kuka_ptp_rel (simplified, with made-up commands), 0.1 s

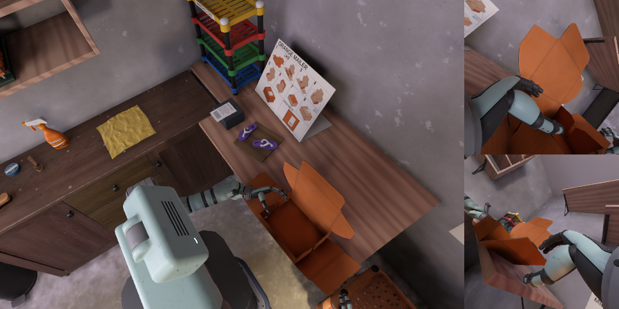R joints -3 60 -17 90 -29 68 41, 388 -306 889, 42 73 -53, 27 46 85, 55, tips 13 6 104, 17 73 105, 4 74 105. L joints 1 16 -13 100 126 -42 -4, 421 79 908, 4 -100 3, -98 -4 -18, 71, tips 15 3 105, 18 -81 105, 3 -81 105. Torso joints 269. Base. Camera 158 -247 1941, 20 51 -84, 84 -53 -12

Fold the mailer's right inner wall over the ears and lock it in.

R: PTP_REL {A1 0.68, A2 -0.57, A3 -0.59, A4 -0.72, A5 -0.34, A6 0.06, A7 -0.17}
R: GRIP(55.1)
L: PTP_REL {A1 0.03, A2 0.00, A3 0.01, A4 -0.05, A5 0.02, A6 -0.01, A7 0.00}
L: GRIP(75.5)
